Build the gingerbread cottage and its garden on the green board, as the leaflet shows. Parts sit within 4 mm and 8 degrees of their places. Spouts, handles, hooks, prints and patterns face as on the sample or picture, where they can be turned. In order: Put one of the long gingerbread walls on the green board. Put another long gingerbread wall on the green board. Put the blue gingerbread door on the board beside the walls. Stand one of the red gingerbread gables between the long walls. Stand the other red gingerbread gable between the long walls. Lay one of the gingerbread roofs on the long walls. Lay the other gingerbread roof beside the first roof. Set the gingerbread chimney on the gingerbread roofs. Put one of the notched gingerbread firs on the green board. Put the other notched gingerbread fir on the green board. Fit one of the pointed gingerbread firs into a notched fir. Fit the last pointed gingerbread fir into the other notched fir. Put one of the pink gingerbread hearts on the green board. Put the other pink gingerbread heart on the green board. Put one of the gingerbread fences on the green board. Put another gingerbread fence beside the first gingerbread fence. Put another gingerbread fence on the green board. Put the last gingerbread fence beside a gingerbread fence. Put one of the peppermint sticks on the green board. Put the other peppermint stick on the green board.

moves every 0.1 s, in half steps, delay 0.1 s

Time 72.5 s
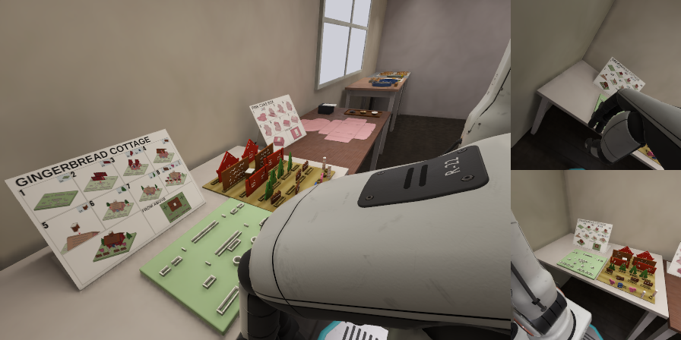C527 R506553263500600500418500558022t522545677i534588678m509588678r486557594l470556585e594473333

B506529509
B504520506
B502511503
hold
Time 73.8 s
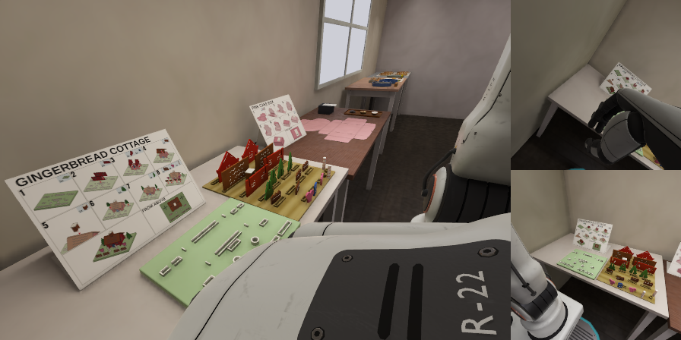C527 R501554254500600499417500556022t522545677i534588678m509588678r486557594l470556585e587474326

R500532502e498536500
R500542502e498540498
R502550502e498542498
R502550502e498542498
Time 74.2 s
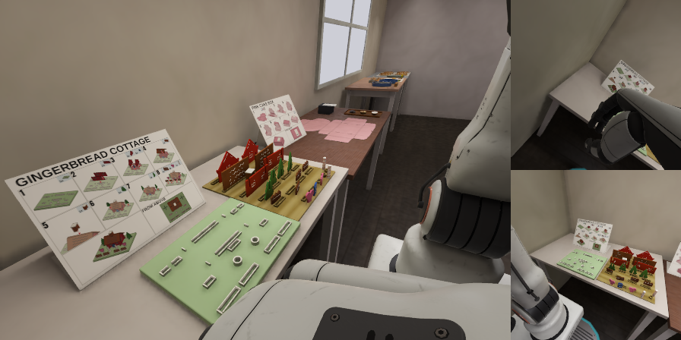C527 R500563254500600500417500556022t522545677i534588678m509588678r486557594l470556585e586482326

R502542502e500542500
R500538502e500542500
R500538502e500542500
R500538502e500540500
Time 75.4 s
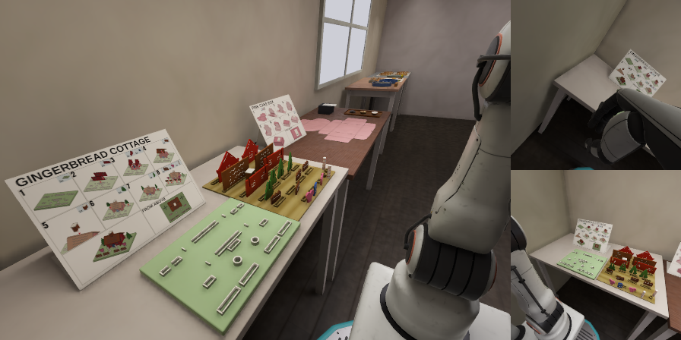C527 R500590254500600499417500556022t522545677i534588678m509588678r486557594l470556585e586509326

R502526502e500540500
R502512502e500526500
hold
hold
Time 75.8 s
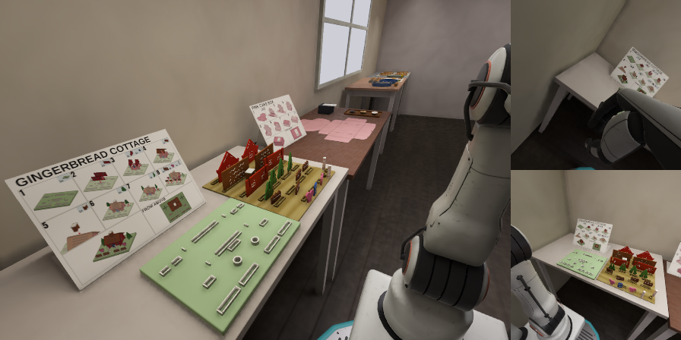C527 R501594254500600499417500556022t522545677i534588678m509588678r486557594l470556585e587515326

hold
hold
hold
R497490516
R491482533
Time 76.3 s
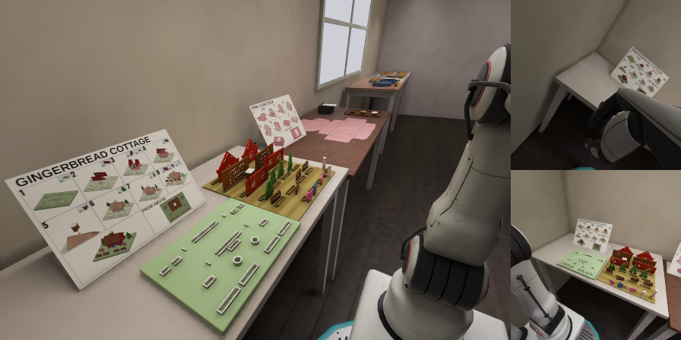C527 R500594255500600500417500556022t522545677i534588678m509588678r486557594l470556585e587515327

R485480560
R480486582
R475490599
R474494603502500502500
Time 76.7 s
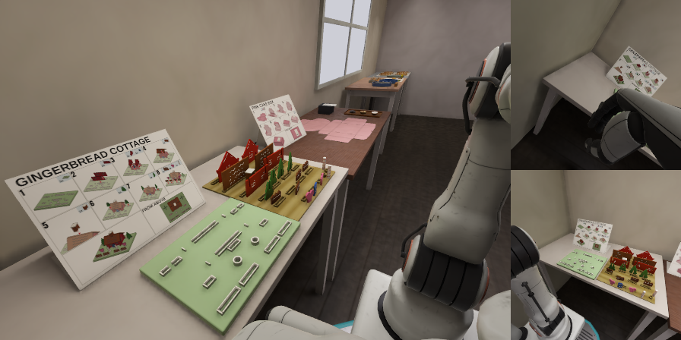C527 R496590271500600499417501556022t522545677i534588678m509588678r486557594l470556585e594515335

R473498605
R473498605
R475500605
R475500605503500503500
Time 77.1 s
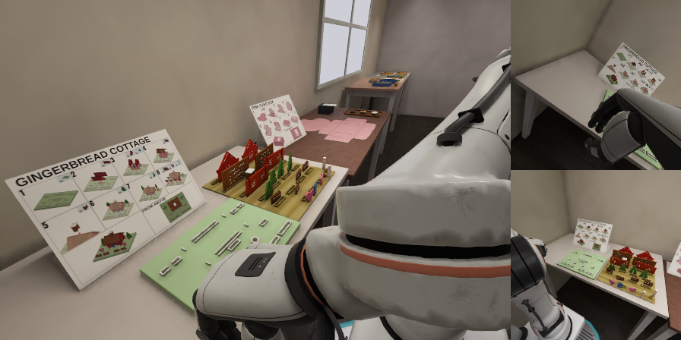C527 R490590291500600499417500556022t522545677i534588678m509588678r486557594l470556585e601516340

R473502607
R473502605
R473502605503500503500
R475500605
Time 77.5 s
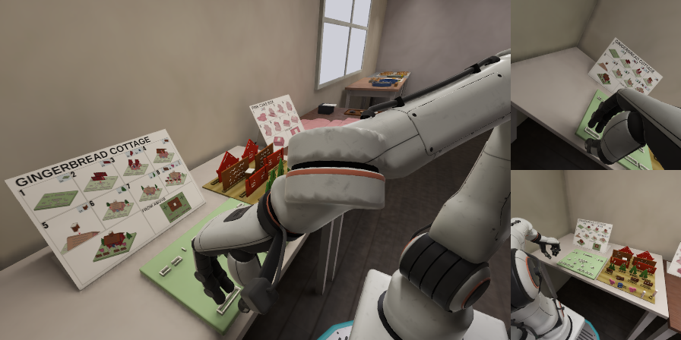C527 R484591316499600500416499555022t522545677i534588678m509588678r486557594l470556585e611518338

R477502606
R477502608503500503500
R481502606
R487502608
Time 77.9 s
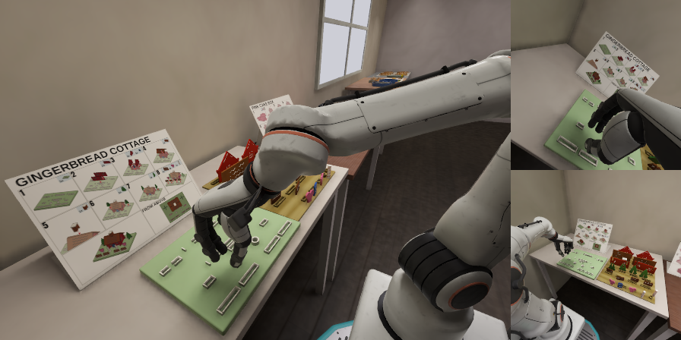C527 R479591339499600500416499554022t522545677i534588678m509588678r486557594l470556585e613518331

R493502609503500503500
R499502610
R505502610
R509502608503500503500
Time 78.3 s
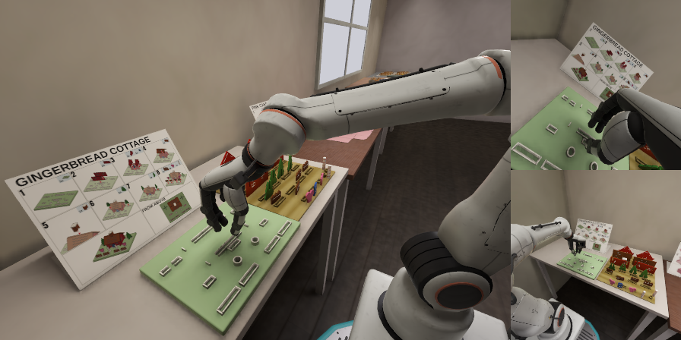C527 R478592359498600500416498554022t522545677i534588678m509588678r486557594l470556585e611517326

R516502608
R520500607
R524502607502500502500
R526502606
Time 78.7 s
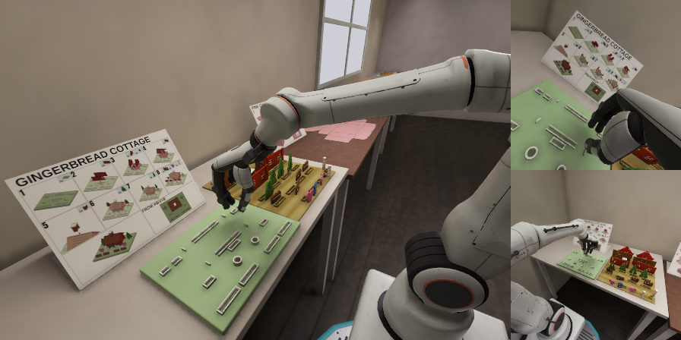C527 R481592386497600501415497553022t522545677i534588678m509588678r486557594l470556585e603516321

R527502604503500503500
R527502604
R528504606
R529504604
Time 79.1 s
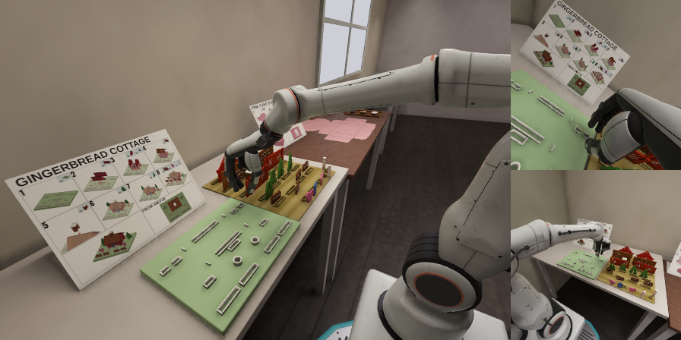C527 R487593408496600501415496553022t522545677i534588678m509588678r486557594l470556585e594515324

R527506604
R527508602504500501500
R525510595
R523510585
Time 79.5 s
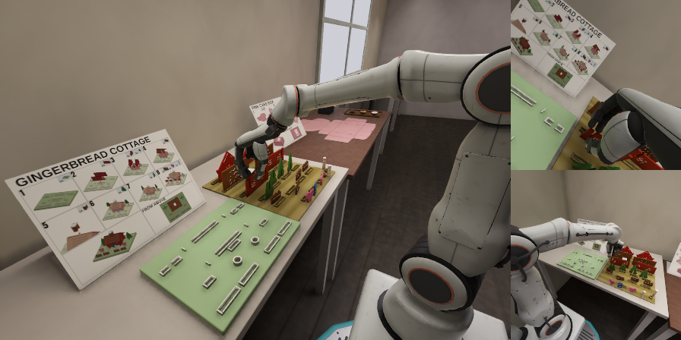C527 R493595430495600502415495553022t522545677i534588678m509588678r486557594l470556585e586515334

R518512561
R510512537
R506508518
R503504507502500500500
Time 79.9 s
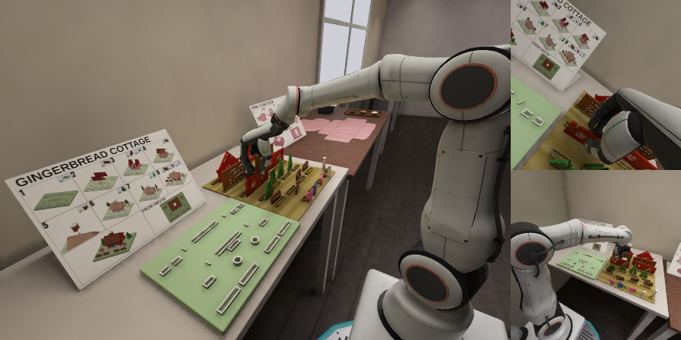C527 R495597440495600502415495553022t522545677i534588678m509588678r486557594l470556585e582515340

hold
R500500500
hold
hold
R502498498
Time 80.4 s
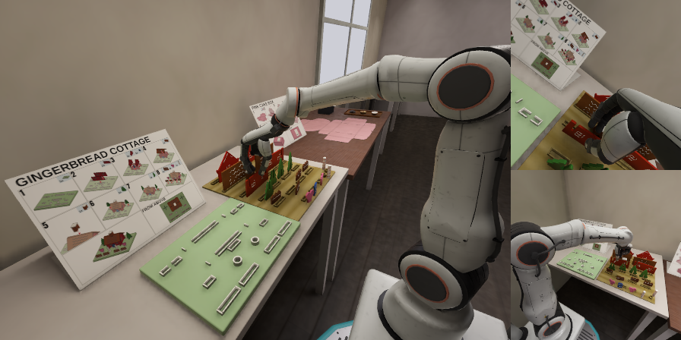C527 R495598441495600503415494553022t522545677i534588678m509588678r486557594l470556585e582515340

hold
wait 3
R501500496
hold
hold
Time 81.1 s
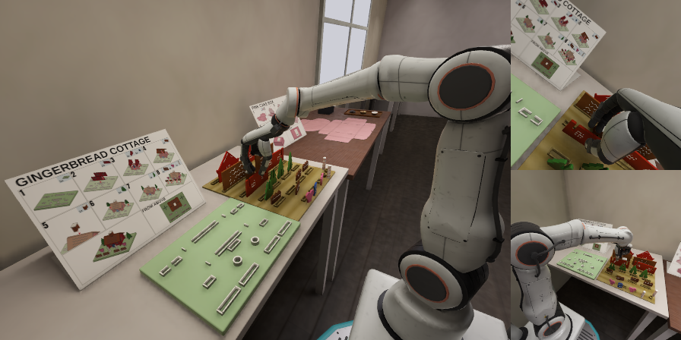C527 R495598440495600503415494553022t522545677i534588678m509588678r486557594l470556585e583515340

hold
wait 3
R496510507500500502500
R493524513
R494530509
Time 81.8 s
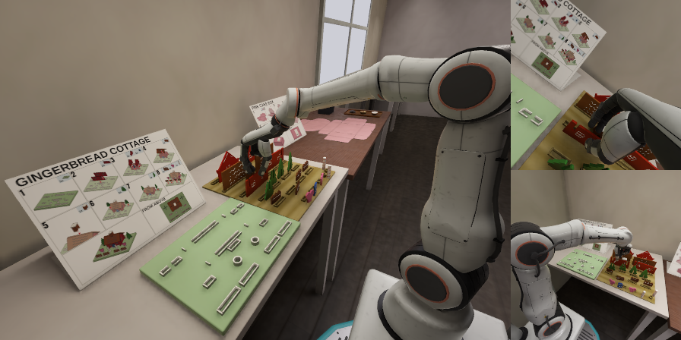C527 R494599441495600503415494553022t522545677i534588678m509588678r486557594l470556585e581516342

R500526502t500503500i500496500m500497500
R502518498t500505500i500494500m500494500
R502508498i500494500
R500502498t499504500i500494500m500494500
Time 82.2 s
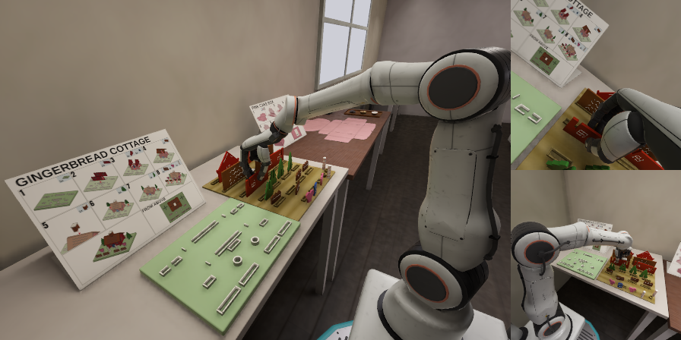C527 R494605442495600503415494553014t522548677i534584678m509584678r486557594l470556585e581516343

R500500498t499504500i500494500m500494500
Rt500504500i500493500m500494500
Rt500504500i500494499m500494499
Rt500501499i500498499m500499499
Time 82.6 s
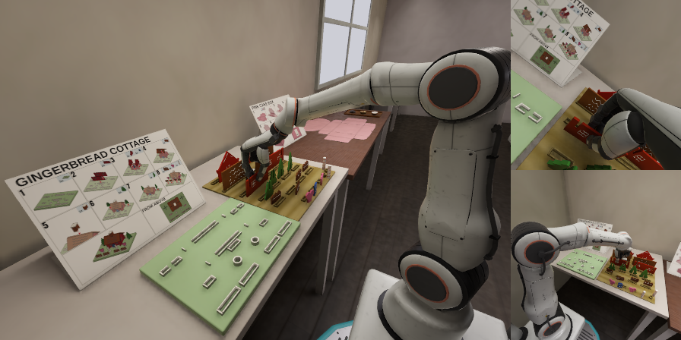C527 R494605442495600503415494553004t521552677i534577679m509577679r486557594l470556585e581516343

Rt501505498i499498498m500499498r500500498l501500499
R502496500t501509497i499496498m500497498r500500496l501500496
R502482500t501511497m500495498r500500496
R499468496t501510497r500500496l501501496
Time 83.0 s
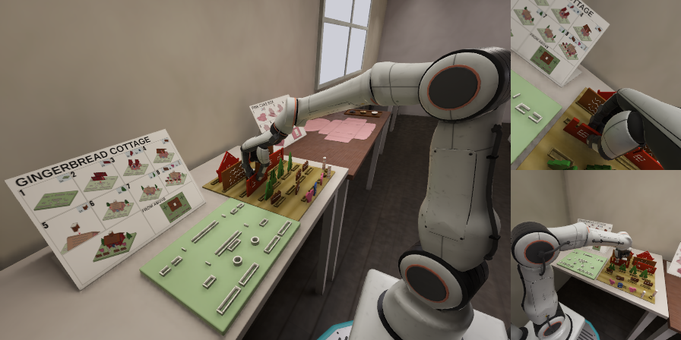C527 R494605442495600503415494553003t521553676i534576678m509577678r486557592l470556583e581516343

R487462477i498495499r500500496l501501496
R471466453r500501496
R460474430r500501496l500501497
R452482418i499495498r500501496l500501497
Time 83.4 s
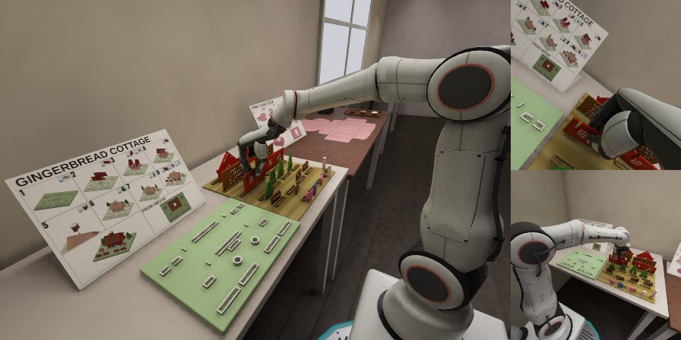C527 R489597435494600503415494553002t521553676i533576678m509577678r486557586l470557578e583515337

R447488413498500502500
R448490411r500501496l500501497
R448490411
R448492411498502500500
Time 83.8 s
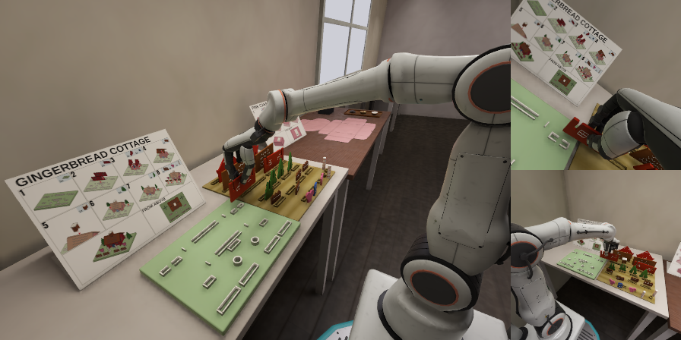C527 R478595416494600502415494553002t521553676i534576678m509577678r486558582l469558574e587515331

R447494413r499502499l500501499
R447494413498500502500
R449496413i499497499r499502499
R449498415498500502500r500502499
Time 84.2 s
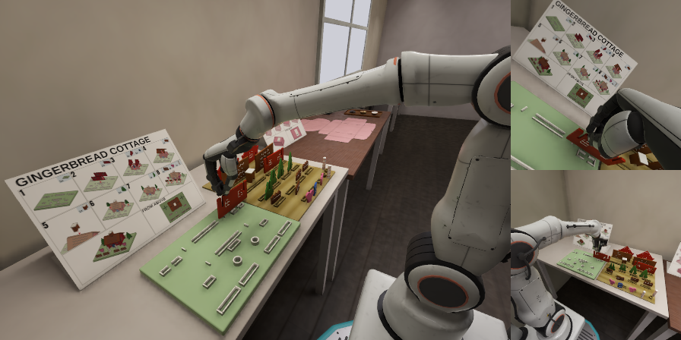C527 R467594397494600502416494554000t522559674i533573677m509574676r486560580l469560573e588514330

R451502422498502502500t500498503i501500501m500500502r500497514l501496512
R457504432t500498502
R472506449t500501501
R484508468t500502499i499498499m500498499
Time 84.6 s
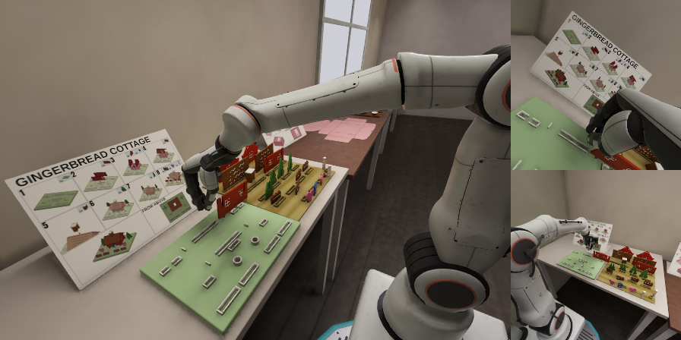C527 R456595381494600502417494555000t521557677i534573678m509574678r486557593l469556584e586515330

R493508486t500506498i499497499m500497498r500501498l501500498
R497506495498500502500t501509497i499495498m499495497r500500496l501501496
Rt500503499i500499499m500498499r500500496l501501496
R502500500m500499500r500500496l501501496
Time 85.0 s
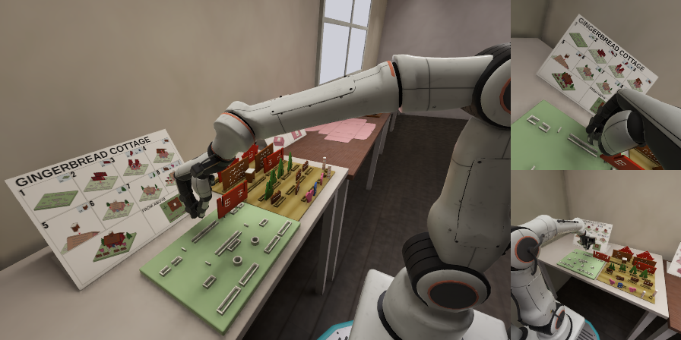C527 R454596378494600501417494555000t521559676i534572678m509572677r486557591l470556582e585515331

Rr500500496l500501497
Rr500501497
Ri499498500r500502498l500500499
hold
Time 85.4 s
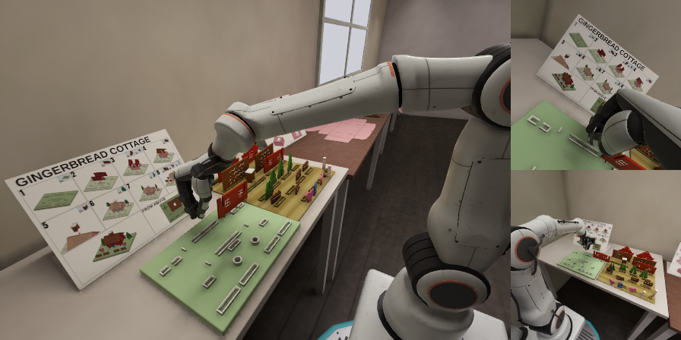C527 R454596378493600501417494555000t521559676i534573677m509573678r486558586l469557578e585515331

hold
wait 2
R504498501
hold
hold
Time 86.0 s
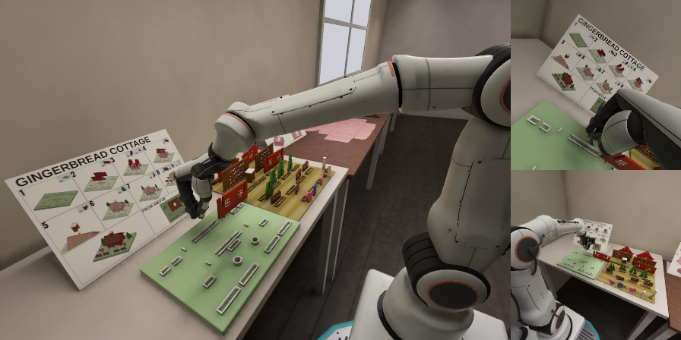C527 R455596378493600501417494555000t521558676i533573678m509573678r486559586l469557578e585515331

hold
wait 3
R508484510
R515472524
R531466548498498502500t500498500i500503500m500503500r500499502l501499502
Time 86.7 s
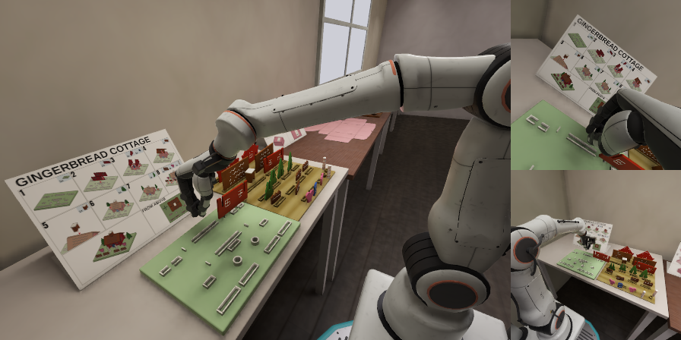C527 R456593380493600501417494555000t521558676i533573678m509573678r486559586l469557578e587515330

R545472567496498501500t500492501i501512502m500510500r500498504l500500502
R556476584495498503500t500487500i501514501m500514500r500499507l500499502
R559482586t500489500i500512500m500512500r500500506l500500502
R556488582498500502500t500494500i500505499m500506500r500500503l500500502
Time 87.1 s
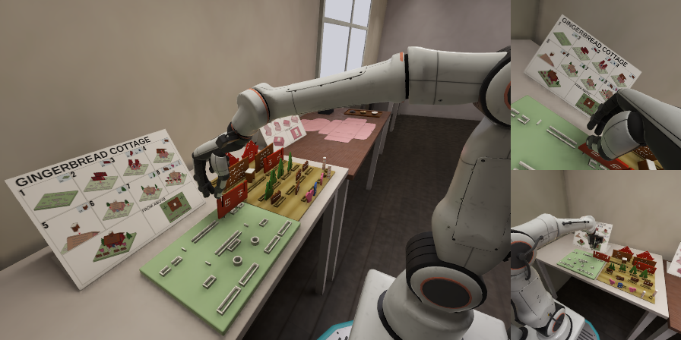C527 R467588397492600498416494554018t521547676i534586679m509586678r486557592l469556581e589515329

R550494574498500502500r500500501l501500502
R537504555l501500502
R525510536l501500502
R513510517l500499502
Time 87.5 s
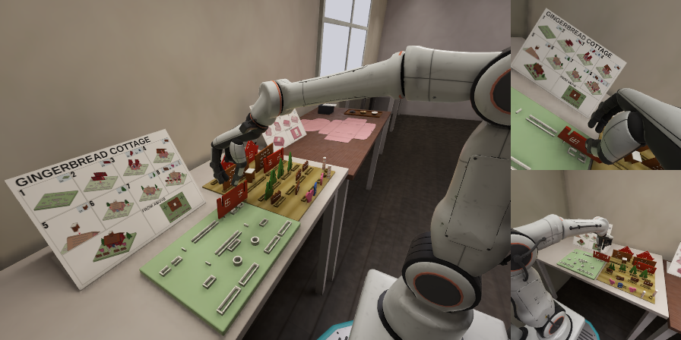C527 R475589409491599496416494554022t521545677i534588678m509588678r486557593l470556583e588515330

R505506505
R502502500500500500500
hold
R502500500
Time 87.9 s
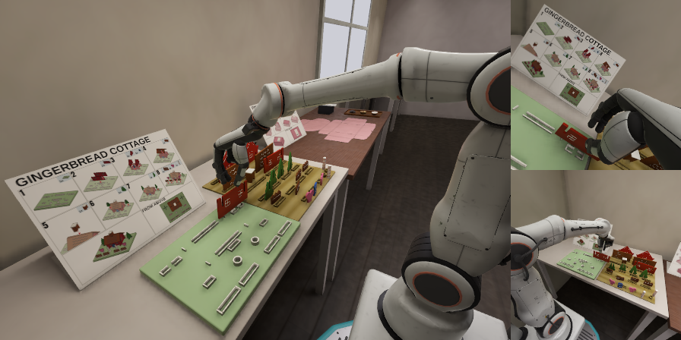C527 R475590410491599496416494553022t521545677i534588678m509588678r486557593l469555584e588515330

hold
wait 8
R500512500502498500500
R500528500
R502542500
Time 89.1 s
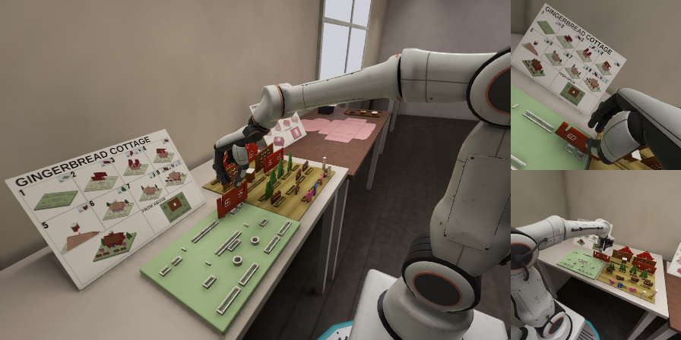C527 R475593410491600497415494553022t521545677i534588678m509588678r486557593l469555584e587515331

R502546498
R502538498
R502526500t500503500i500496500m500497500
R502514500t500505500i500494500m500495500
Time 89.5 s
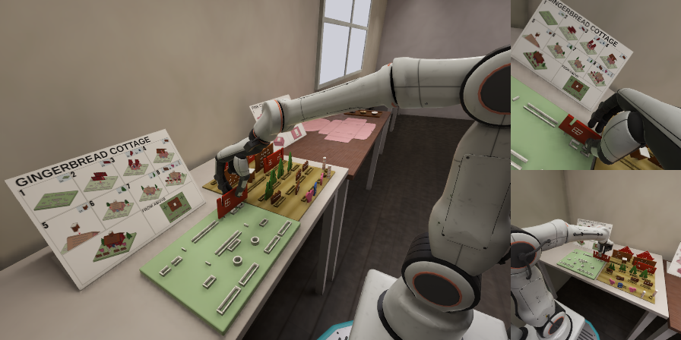C527 R475601410491600497415494553020t521546677i534587678m509587678r486557593l469555584e586515332

Ri500494500
R500500500t500504500i500494500m500495500
Rt500504500i500494500m500495500
R502500500t500504500i499494500m500495500
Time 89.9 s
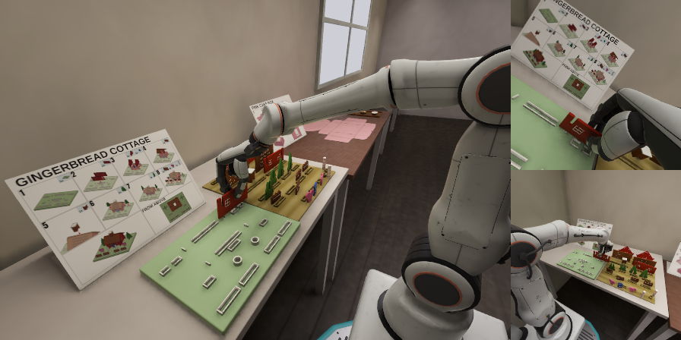C527 R475602410491600497415494553007t521551677i534579679m509581678r486557593l469555584e586515332

Rt500504500i499494499m500495500
Rt500499500i500498499m500495500
Rt500502499i500497499m500499500
R500496500t500507498i499496499m499499499r500500499l501500499
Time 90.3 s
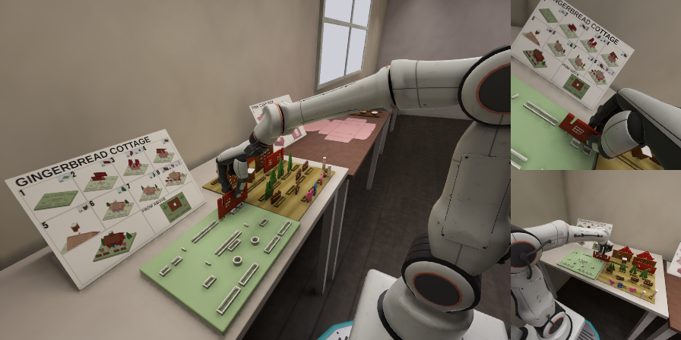C527 R475602410491600497415494553004t521551677i534576678m509576678r486557593l469555584e586515332

R500484500t501512497i499495499m499499498r500500496l501501496
R499470496i499495498m499496497
R492462482t501511497i499494498m500495498r500500496l501501496
R479464465502500498500i498494498r500500496l501501497
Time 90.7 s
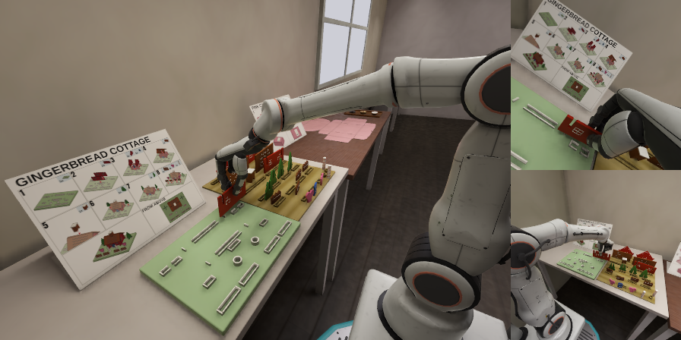C527 R474597409490599497415494553002t521553677i534575678m509578678r486557589l470556580e587515331

R465472445m500495498r500500496l501501497
R454484429502502498500r500501496l500501497
R450494420502502498500r500501496l500501497
R450498420504502499500
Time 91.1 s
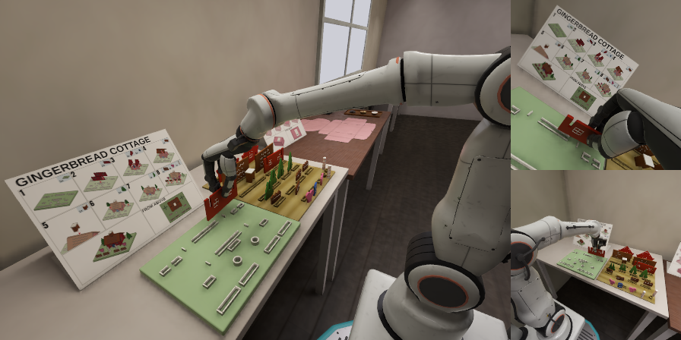C527 R467593397492600499416494554002t521553677i534575679m509577678r486558585l470558576e588514330

R455502431t502511497r499501496l500501497
R463506443500502500500
R476510460500500500500
R487510477500500500500r500502499l500501499
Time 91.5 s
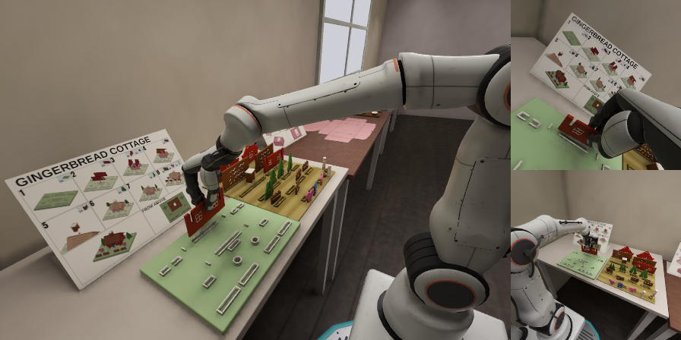C527 R457595382493600502416493554001t521553677i534575679m509577678r486558581l469559573e587515330

R496508489
R500506498
Rr499502499
hold
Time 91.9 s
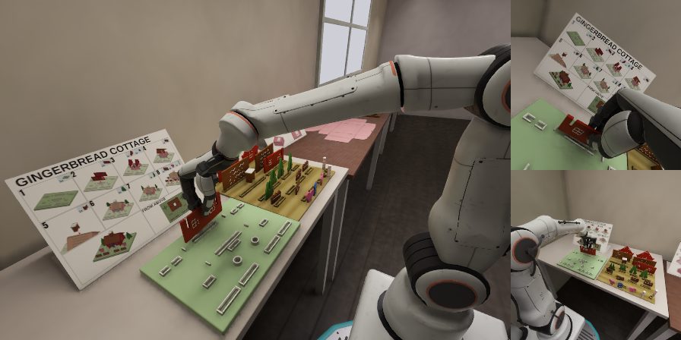C527 R456596380493600501417494555001t521553677i534575679m509577678r486560580l469560572e586515331

R502500500
hold
hold
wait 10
R502506500500508502500
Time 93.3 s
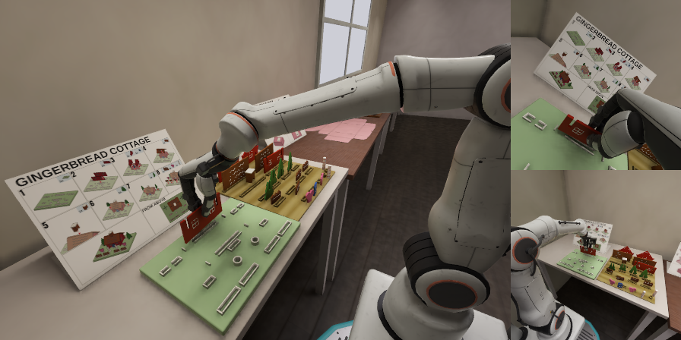C527 R456597380493600501417494555001t521553677i534575679m509577678r485561579l469560572e586515331

R500514500497514503500
R500516498497512503500
R500514500
R502510500500500502500
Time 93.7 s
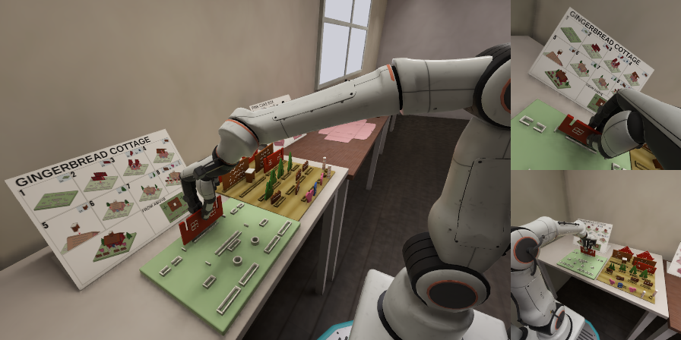C527 R456600380491600500421493561001t521553677i534575679m509577678r485561579l469560572e585515331

R504508501
R504502501500500500500
R503502503
R502504500502500498500
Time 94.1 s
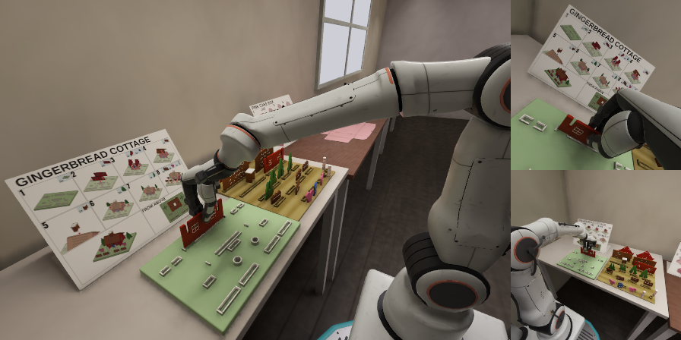C527 R456601380491600500421493561001t521553677i534575679m509577678r485561579l469560572e585515331

R500506498505500497500
R499506496
R498504498502500498500
hold
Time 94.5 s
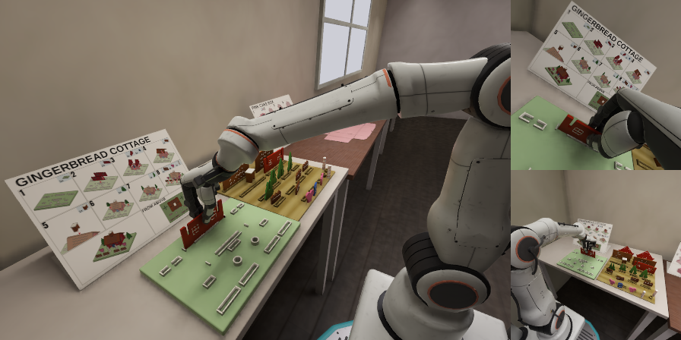C527 R456603380492600502421493561001t521553677i534575679m509577678r485561579l469560572e585515331

hold
R502498500t501508497i499495498m500496498
Rt500503499i500498499m500499499
R502496500t500499500i500501500m500501500
Rt500499500i500502500m500502500
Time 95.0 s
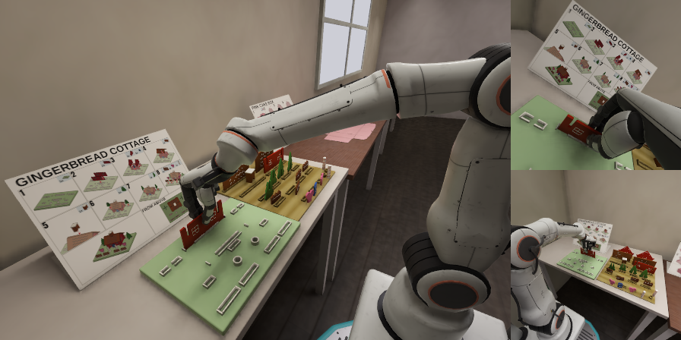C527 R456603380493600503421493561003t521553677i534576678m509578678r485561579l469560572e584515331

Rt500498500i499502500m500502500
Rt500498500i500503500m500502500
Rt500495500i500507500m500505500r500499502l500499502
Ri500509500m500506500r500500505l500500504
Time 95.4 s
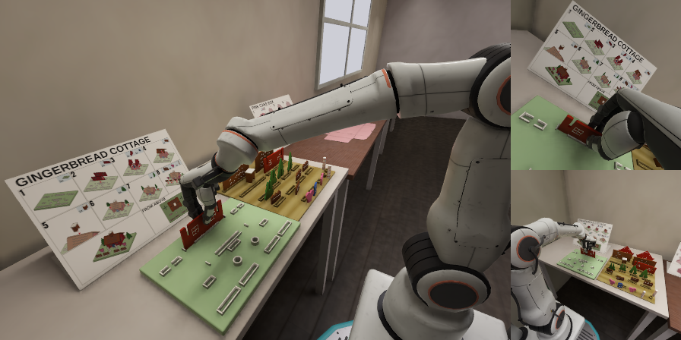C527 R456603380493600503421493561008t521550677i534579679m509580678r485561579l469560572e584515331

Rr500499506l500498505
Ri500503500r501495506l501497508
Rr500496506
Rr500499506l501500503
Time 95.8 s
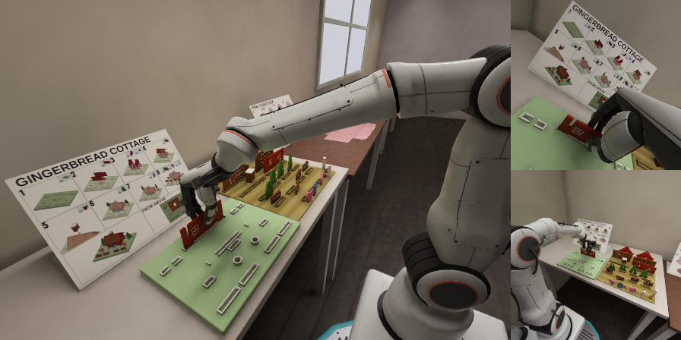C527 R456603380493600503421493561018t521547677i534587678m509586678r486557587l469557580e584515331

Rr500501505l501500502
Rr500500503
Rr500500502
R502496500l500499501
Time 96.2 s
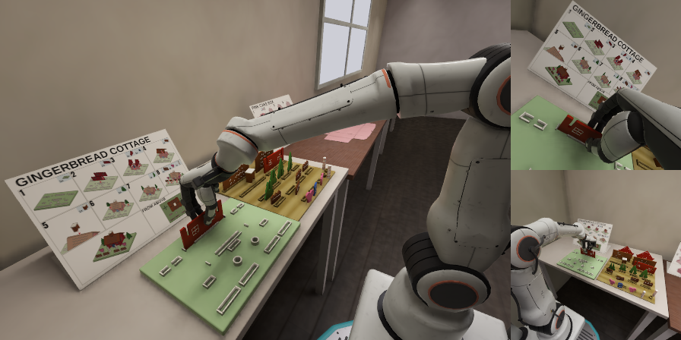C527 R456603380493600503421493561019t521546677i534587678m509586678r486557593l470556583e584515331

R502482500
R503464503l501499501
R511446517502500500500
R521436533504500501500t500501500i500498500
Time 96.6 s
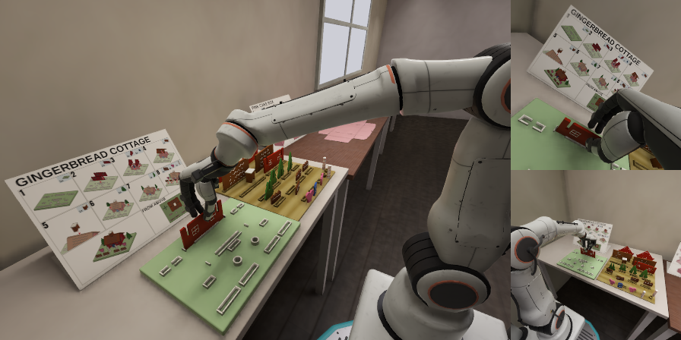C527 R456596382493600504421492560019t521546677i534587678m509586678r486557594l470555584e586515330

R536448559505500503500m500499500
R546468580507502504500
R552486589508502502500
R554492591510502502500
